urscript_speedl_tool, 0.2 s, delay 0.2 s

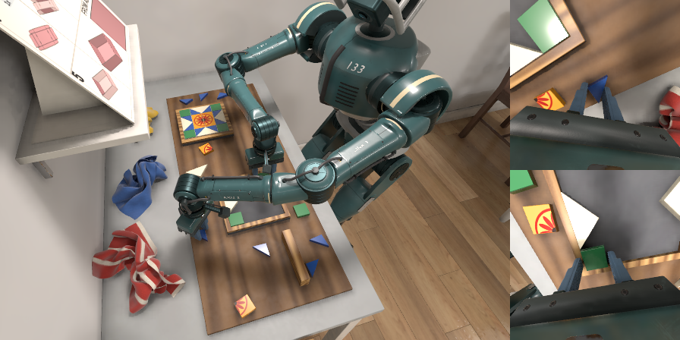R 24 798 639, 0 100 0, -96 0 -28, 47. L -164 813 444, 0 100 0, -44 1 -90, 27. Base. Camera 842, -1 77 64, 100 1 0

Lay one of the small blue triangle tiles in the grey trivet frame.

speedl(in_tool([-0.001, 0.000, -0.034, 0.00, 0.00, 0.00]), a=5) # right
rq_move(151) # right
speedl(in_tool([-0.001, -0.001, -0.029, 0.00, 0.00, 0.00]), a=5) # left
rq_move(215) # left
set_base([0.000, 0.000, 0.00])
